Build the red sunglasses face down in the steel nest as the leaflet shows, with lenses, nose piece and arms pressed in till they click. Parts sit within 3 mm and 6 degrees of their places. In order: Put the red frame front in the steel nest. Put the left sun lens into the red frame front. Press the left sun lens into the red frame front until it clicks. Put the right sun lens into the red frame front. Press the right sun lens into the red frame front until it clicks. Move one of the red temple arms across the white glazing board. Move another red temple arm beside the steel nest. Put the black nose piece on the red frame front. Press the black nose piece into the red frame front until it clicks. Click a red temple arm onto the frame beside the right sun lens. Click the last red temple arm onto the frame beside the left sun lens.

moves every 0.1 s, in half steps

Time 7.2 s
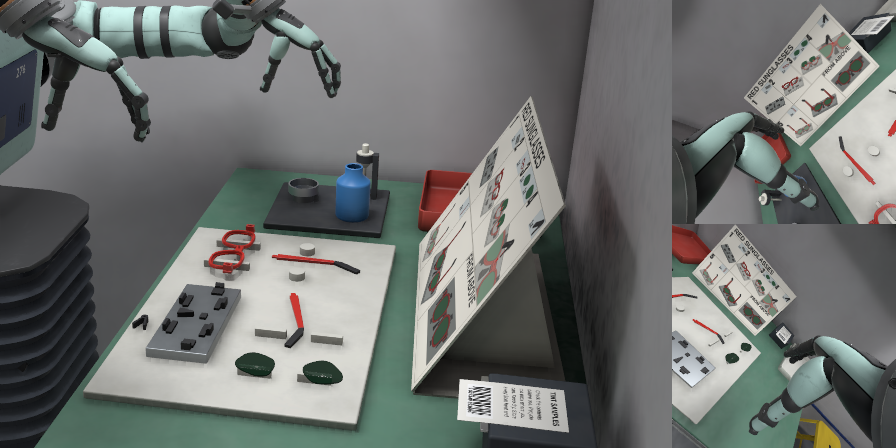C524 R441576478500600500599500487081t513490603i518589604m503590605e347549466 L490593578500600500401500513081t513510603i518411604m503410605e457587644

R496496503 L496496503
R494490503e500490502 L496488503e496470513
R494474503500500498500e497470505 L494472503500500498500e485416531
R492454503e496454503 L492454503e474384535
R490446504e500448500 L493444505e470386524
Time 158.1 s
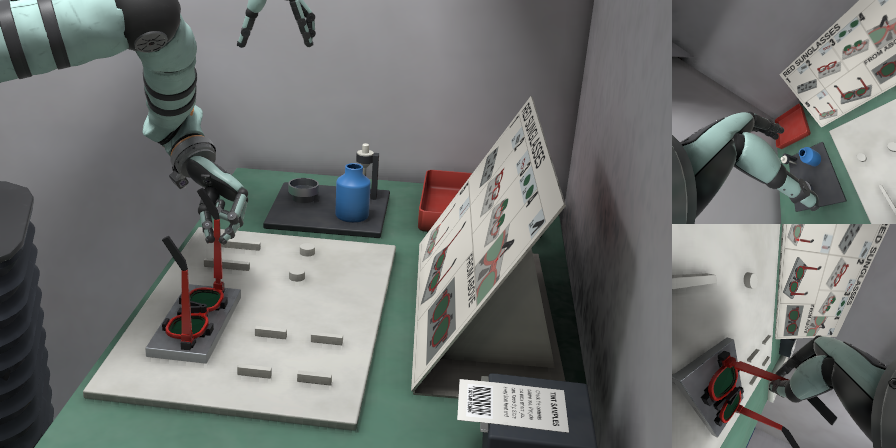C524 R464634534490561421599496484000t513532604i513549605m506538553e445554519 L481578588500600500402500480081t513510603i518411604m503410605e416549644

R498498500500502500500t502516494i503485494m500499501
R498500500500504500500t504525488i505476488
R498502500500504500500t504530484i506471484
R498502500500504500500
R498502500500504500500m500501499
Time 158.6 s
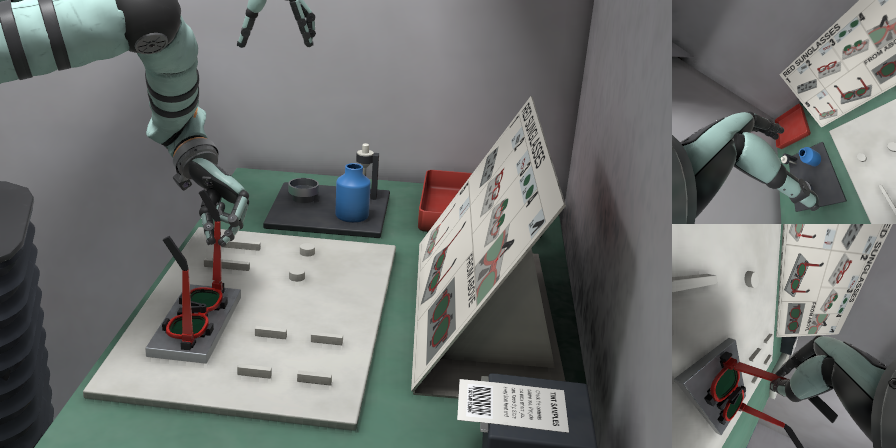C524 R464635535487560421598497481000t512533604i514548605m506537554e445555520 L481578588500600500402500480081t513510603i518411604m503410605e416549644

R498500498500504500500
hold
R498498500
hold
R498500500
R498502500
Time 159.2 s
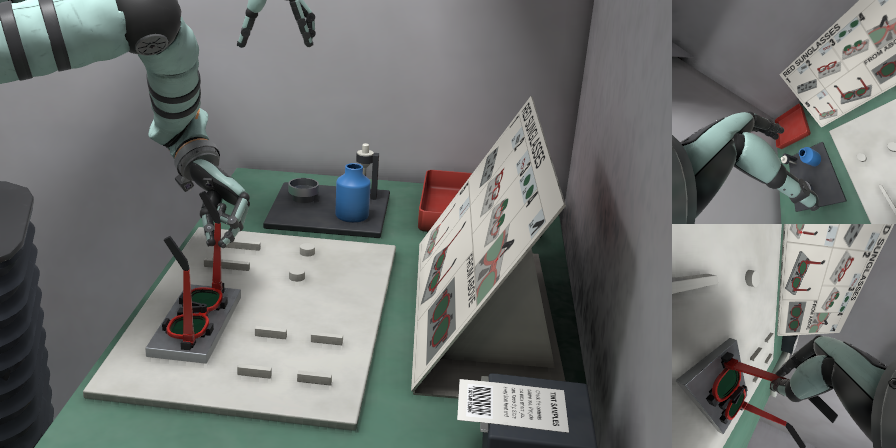C524 R464635535486560422598497480000t512533604i513548605m506538553e445555521 L481578588500600500402500480081t513510603i518411604m503410605e416549644

R498504498
R498504498
hold
hold
R496502497t507529485
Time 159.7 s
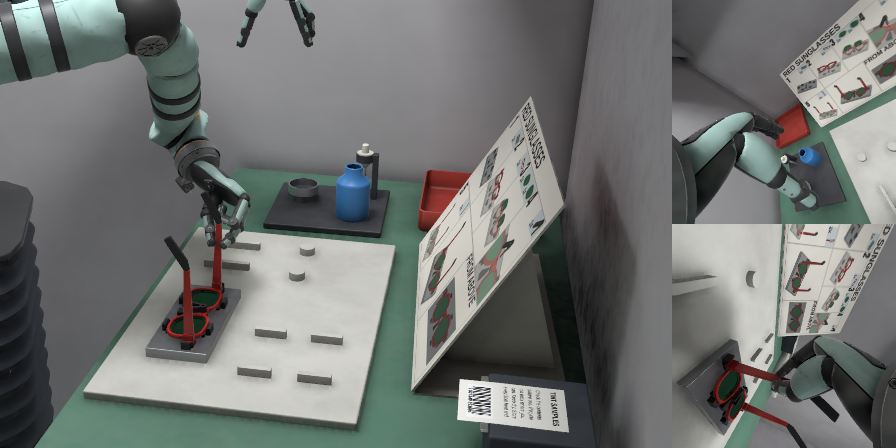C524 R465636535486560422598496480000t510533604i513548605m506538553e445556521 L481578588500600500402500480081t513510603i518411604m503410605e416549644

hold
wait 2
R496502497500500500500
R496502497500498498500
R494502497t508528485
R494502497500498498500
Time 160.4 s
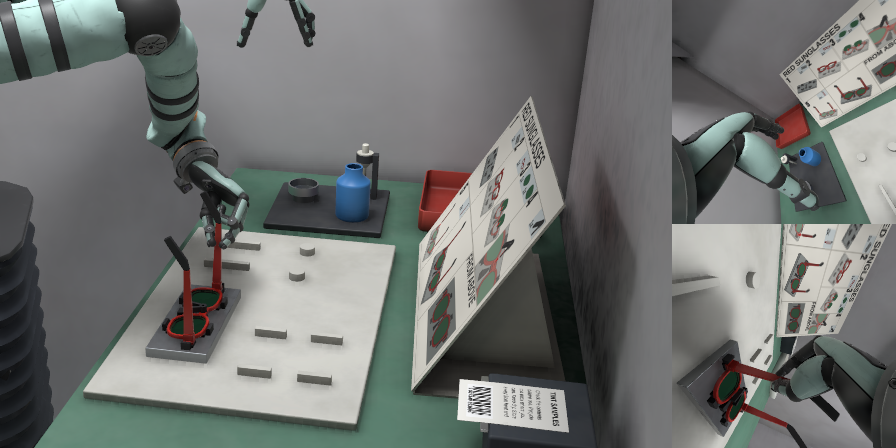C524 R464636535488560421598495481000t511533604i513548605m506538553e444556521 L481578588500600500402500480081t513510603i518411604m503410605e416549644

R494502497498496498500
R494504497498496498500
R494504497500496498500
R496502497500498498500e503508496
Re505512493
